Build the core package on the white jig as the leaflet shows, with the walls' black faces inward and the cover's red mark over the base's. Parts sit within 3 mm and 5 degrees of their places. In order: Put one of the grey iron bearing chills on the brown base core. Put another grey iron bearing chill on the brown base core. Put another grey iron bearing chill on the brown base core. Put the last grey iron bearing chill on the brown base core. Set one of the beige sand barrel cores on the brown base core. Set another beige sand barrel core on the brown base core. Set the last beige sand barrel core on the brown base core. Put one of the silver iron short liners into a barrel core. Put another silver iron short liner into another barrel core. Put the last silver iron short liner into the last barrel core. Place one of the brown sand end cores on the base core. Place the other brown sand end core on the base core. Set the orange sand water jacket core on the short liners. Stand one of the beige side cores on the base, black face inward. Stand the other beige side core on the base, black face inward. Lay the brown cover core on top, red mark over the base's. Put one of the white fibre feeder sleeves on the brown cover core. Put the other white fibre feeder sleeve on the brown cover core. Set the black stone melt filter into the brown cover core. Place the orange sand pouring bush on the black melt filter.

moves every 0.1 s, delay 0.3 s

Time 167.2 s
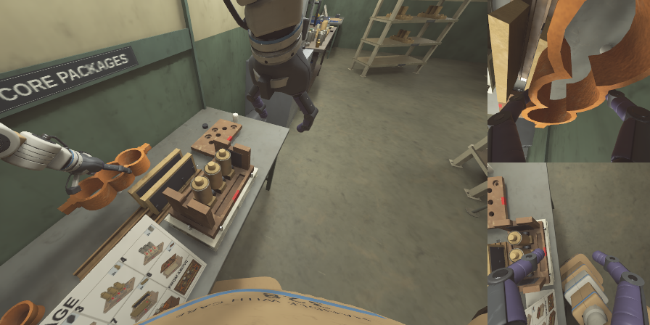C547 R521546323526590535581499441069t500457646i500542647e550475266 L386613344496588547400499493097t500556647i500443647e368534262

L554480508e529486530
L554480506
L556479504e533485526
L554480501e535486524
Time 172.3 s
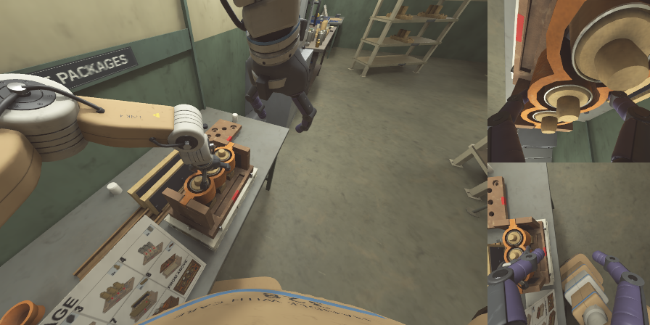C547 R521547323526590534581500441069t500457646i500542647e548476266 L471619350497588547400499494104t500560646i500439646e430531299

L500470498500501500500t500491500i500506500
L493457496498504500500t500486500i500512500
L485453493496507500500t500489500i500512500
L470458487495509500500t500494500i500512500e462469487
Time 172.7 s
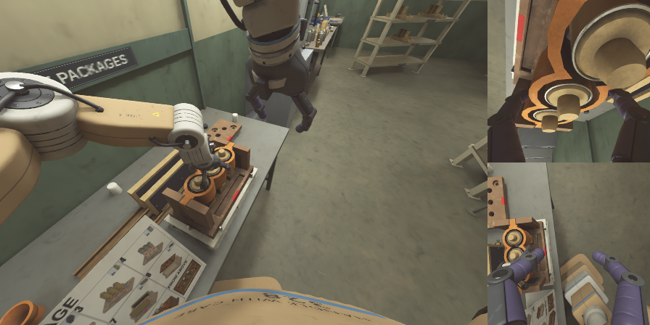C547 R521546323526590535581500441069t500457646i500542647e548476266 L471618350497588547400499495115t500566646i500435647e430530299

L457472480494509501500t500497500i500512500
L448486476494509501500t500497500i500512500
L445498475494509501500t500494499i500512500
L443506475493510501500t500492499i500512500
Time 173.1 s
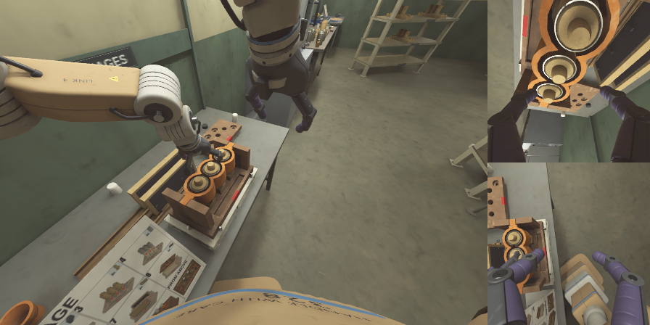C547 R521546323526590535581500441069t500457646i500542647e548476266 L465599348501590543400500503089t500553647i500447647e419518295

L445509475494510501500t500491500i500512500
L447510475494510501500t500492500i500505500
L447511474494509501500t500492500i500505500e460508468
L449515476494509502500t500489500i500504500
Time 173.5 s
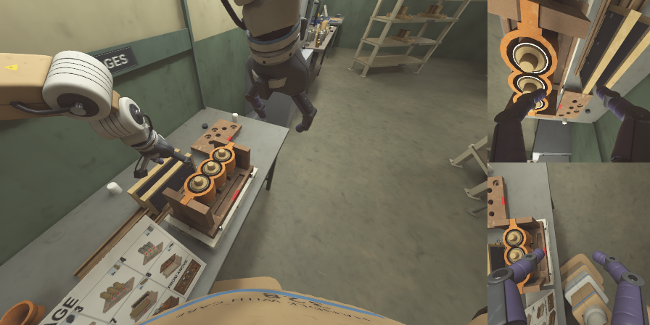C547 R521546323526590535581500441069t500457646i500542647e548476266 L443597338505593536401499517069t500547646i500462647e396516286

L451520477495509502500t500497500i500507499
L459529480495509502500t500488497i500521494
L467536485495509502500t500497499i500505499
L479537490496507502500t500487497i500513496
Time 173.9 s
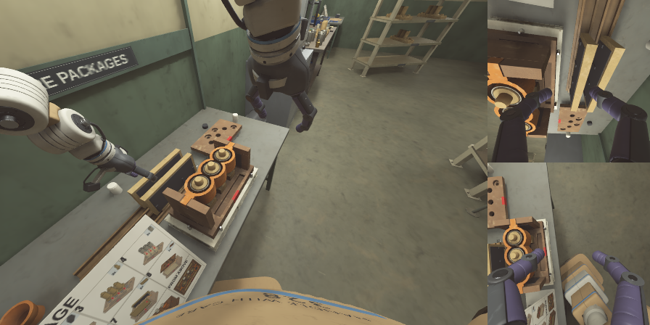C547 R521546323526590535581500441069t500457646i500542647e549475266 L423602329508596528404500529053t500538646i500468647e378520273

L491531495498504502500t500501502i500489503
L498517497
hold
hold
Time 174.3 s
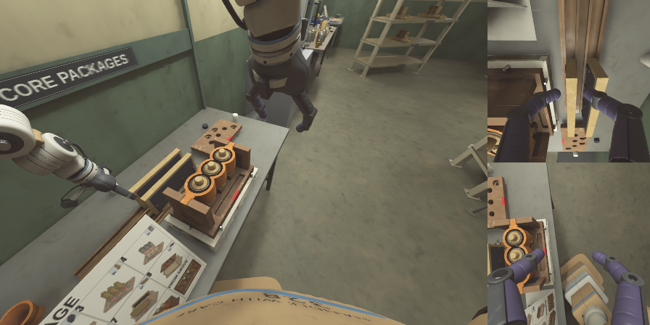C547 R521546323526590535581500441069t500457646i500542647e549476266 L406618322510598519409501542030t500528644i500481644e372528267

L501498499
L501499499
hold
hold
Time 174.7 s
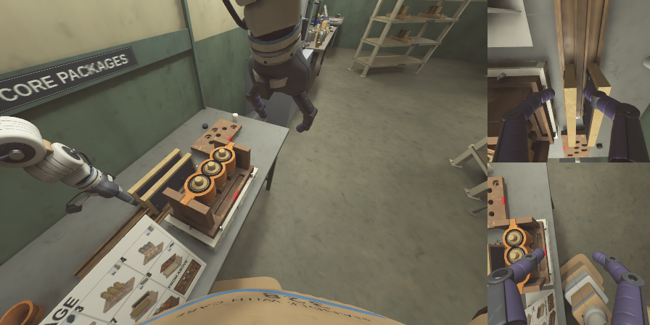C547 R521546323526590535581500441069t500457646i500542647e549475266 L405622321509598519410500543041t500529646i500472647e372531267

hold
L502498499
hold
L502498499
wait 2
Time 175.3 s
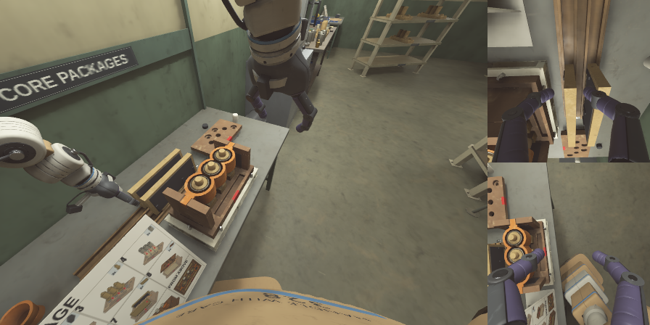C547 R521546323526590535581499441069t500457646i500542647e549476266 L405622321509598519410500543042t500529646i500471647e372531267

hold
B505497500
B513493500
B522488499
B529483499
L502498501 B536480499
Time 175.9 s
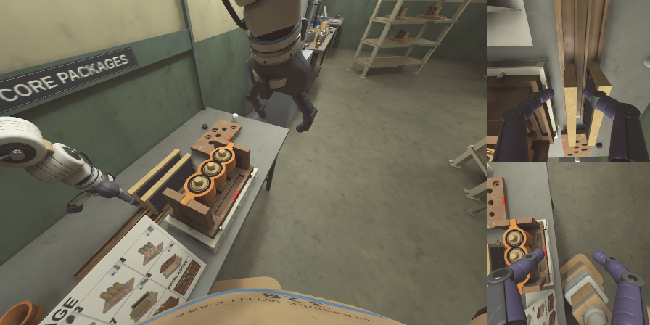C547 R521546324526590535581500441069t500457646i500542647e549476267 L405622322509598519410500543042t500529646i500471647e372531268

B539478499
B541477499
B541477499
B537479499
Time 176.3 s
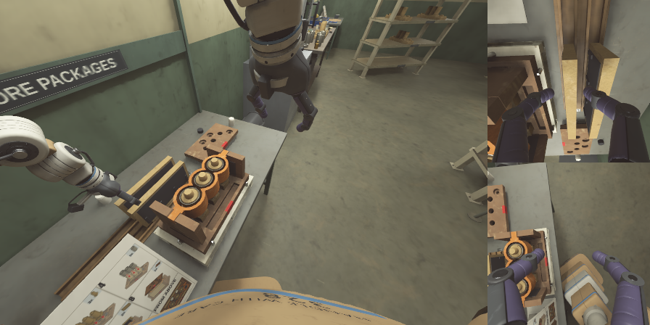C547 R521547324525590534581500441069t500457646i500542647e548476265 L405622322509598519410500543042t500529646i500471647e371531266

B531483499
B523487499
B514492499
hold
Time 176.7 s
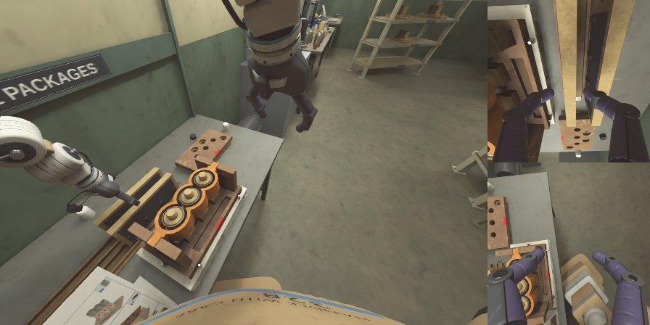C547 R521546323526590534581499441069t500457646i500542647e548475264 L405622321509598519410500543042t500529646i500471647e371530265

hold
hold
hold
hold
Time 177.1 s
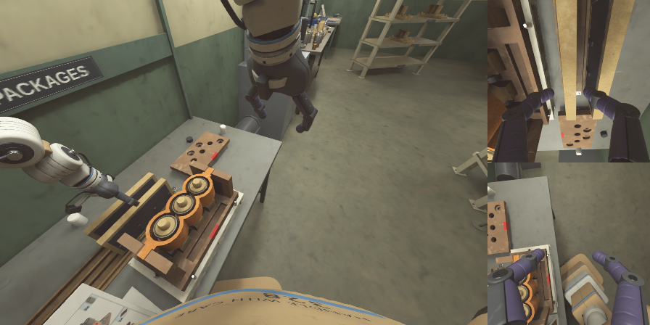C547 R521546322526590535581500441069t500457646i500542647e549475265 L405622321509598519410500543042t500529646i500471647e371530266

L501510501
L499522500
L498528499
L499525499t500494500i500505500
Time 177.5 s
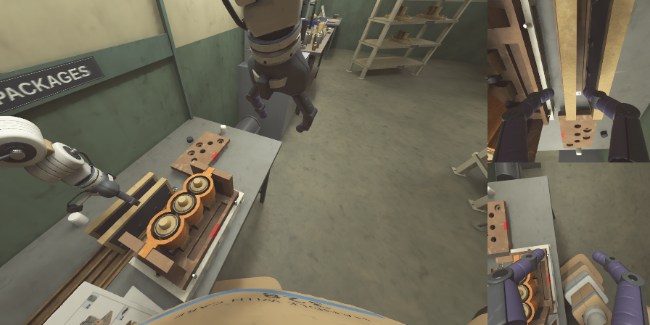C547 R521546323526590534581499441069t500457646i500542647e549476266 L405623322509598519410500543042t500529646i500471647e372531267

L501519499
L502513499t500494500i500505500
R502499498 L501506499t500494500i500505500
L501502498t500494500i500505500
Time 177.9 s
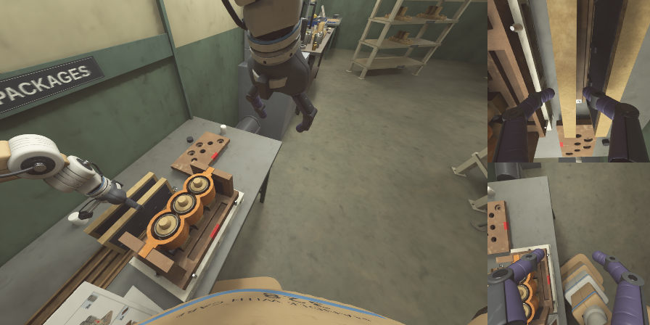C547 R521546323526590535581499441069t500457646i500542647e549476266 L404634322509598518410500543037t500526646i500473647e373536270

Lt500494500i500505500
Lt500497500i500499500
Lt500489495i500516494
Lt500478489i500532485
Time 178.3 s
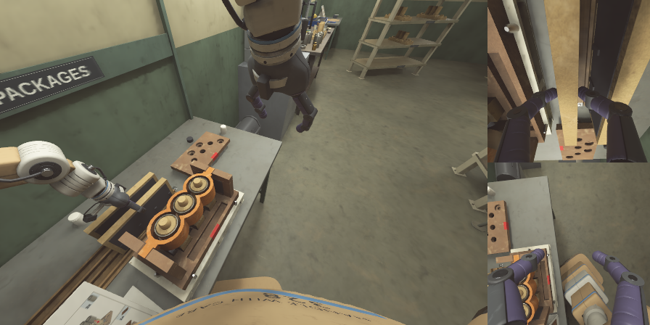C547 R521546323526590535581500441069t500457646i500542647e549475266 L404637322509598519410500543025t500519646i500478647e373538270

Lt500471484i500542476
L501498499
hold
hold
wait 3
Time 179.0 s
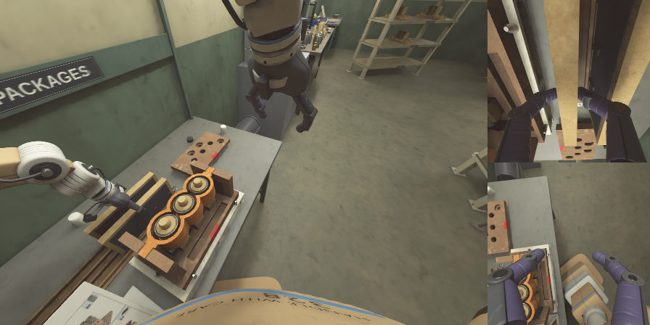C547 R521546323526590535581499441069t500457646i500542647e549475266 L404637322509598519410500543021t500517645i500480646e373538270

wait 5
L501497499
hold
L501496499
L501494499
L501489499
L501482499
L502472500
L504465500
L505453499e499476495
L506446499
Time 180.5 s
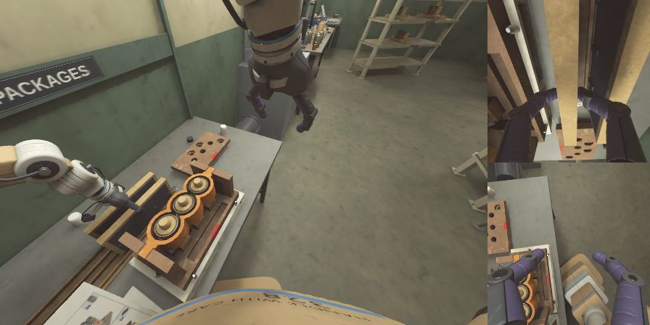C547 R521546323526590534581499441069t500457646i500542647e550475265 L404635321509598518410500543021t500517645i500480646e373537269

L509444500
L513443500
L518444500
L523447500
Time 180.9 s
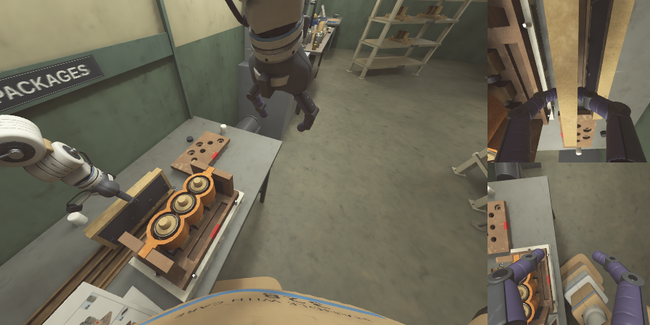C547 R521546323526590534581499441069t500457646i500542647e550475265 L406622321509598519410499543021t500517645i500479646e372529267

L530452500e516475511
L535456501e521469512
L539460501500501499500e525469513
L539467500e525476513
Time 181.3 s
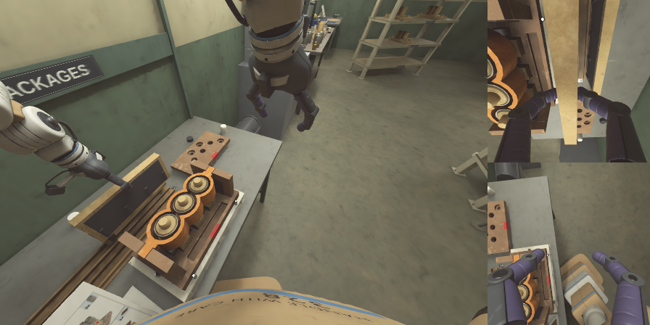C547 R521545323526590535581499441069t500457646i500542647e550475265 L412599321508598519410499543021t500517645i500480646e375519267

L536473500e523482512
L530478499e522482509
L523483499e518483505
L517485499500500500500e515487504
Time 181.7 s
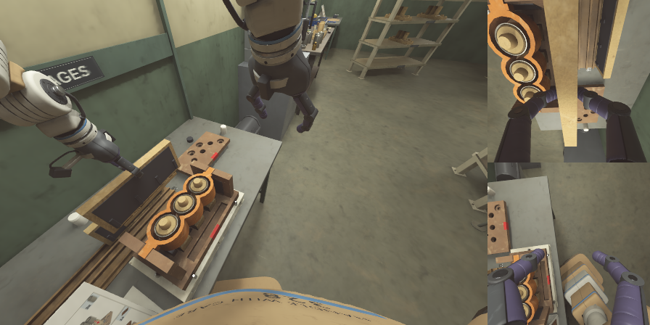C547 R521546323526590534581499441069t500457646i500542647e549475266 L426586322509598519410500544021t500517645i500479646e383509272

L510490498e509493502
Le504497501
hold
hold
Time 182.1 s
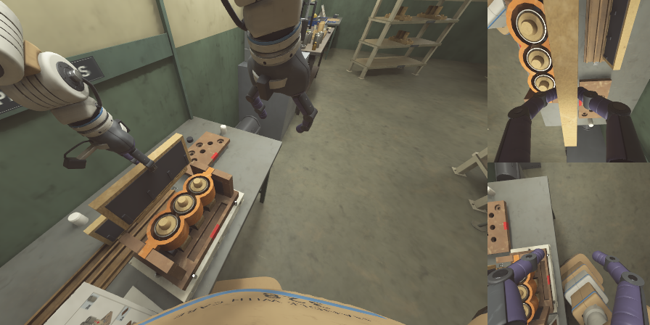C547 R521546323526590535581499441069t500457646i500542647e549475266 L436581322509598519410500544021t500517645i500479646e390503274

L502497499
L502500500
L502503500499500500500
L502504500
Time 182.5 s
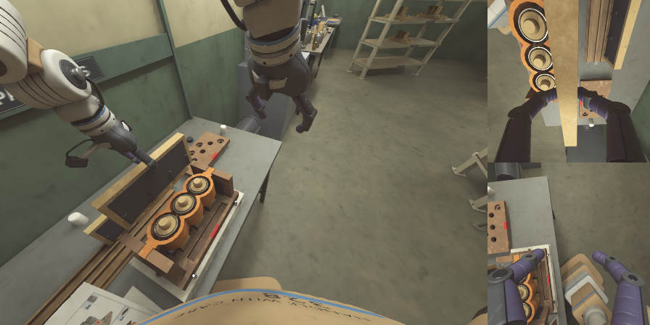C547 R521546323526590535581499441069t500457646i500542647e549475266 L437580322509598518410500544021t500517645i500480646e391502275

L502505500499500500500
L502505500499500500500
L501506500e503505505
L501507499499500500500e503505505
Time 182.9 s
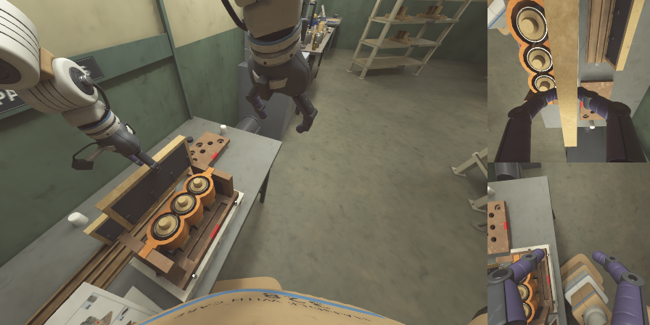C547 R521546323526590535581499441069t500457646i500542647e549475266 L437584323509598517410500544021t500517645i500480646e392504276

L500503496e501503502
L499498493e498501498
L498495491e496499496
L498494491e496499496
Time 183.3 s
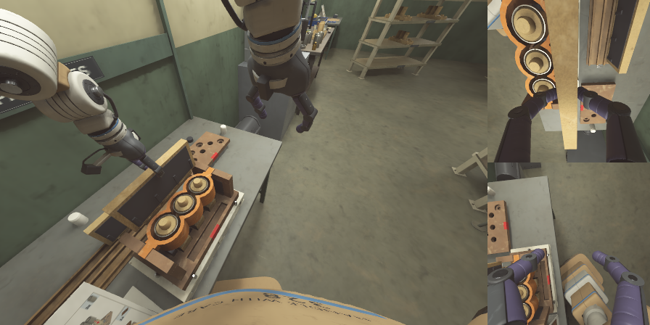C547 R521546323526590535581499441069t500457646i500542647e549475266 L437589324509598516410501544021t500517645i500480646e392506278

L499496494e498501499
L500500497e500502501
L501502499e502503503
L502503499e503503504
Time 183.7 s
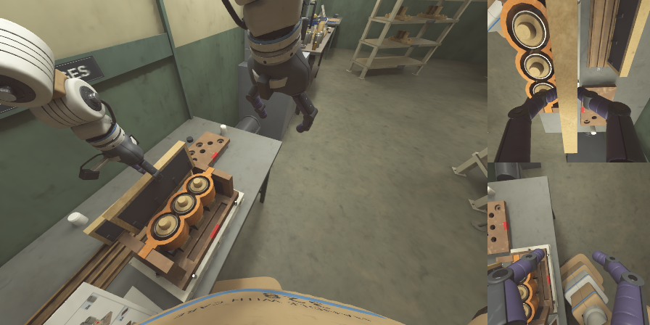C547 R521546323526590535581500441069t500457646i500542647e549475265 L436590321509598516410501544021t500517645i500479646e390507277

Le502502503
L501495498
hold
hold
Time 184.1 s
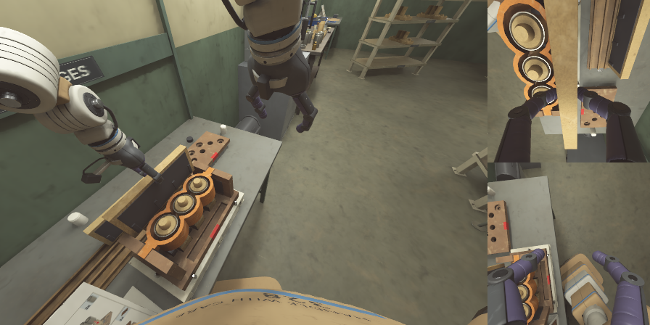C547 R521546323526590534581499441069t500457646i500542647e549475265 L436592321509598515410501544021t500517645i500480646e390508278

L502506499
L503517500
L503523500e505514510
L502522500e505514509
